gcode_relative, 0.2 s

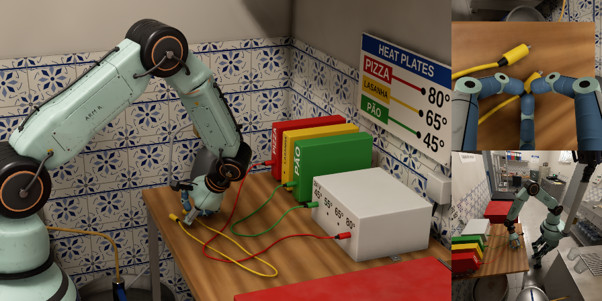R 393 269 8, -28 56 -78, 61 73 31, 11, tips 0 -13 132, 12 7 133, -11 8 133. Base. Camera -13 -1258 817, 29 88 -37, 95 -31 0

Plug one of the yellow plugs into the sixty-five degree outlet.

G91 G1 X-0.2 Y-0.3 Z-0.2 A0.0 B0.0 C0.0 S7.4
M100 (thumb) 0.0 0.0 -1.2
M100 (index) -1.0 -0.8 -1.7
M100 (middle) 1.1 -0.5 -2.2
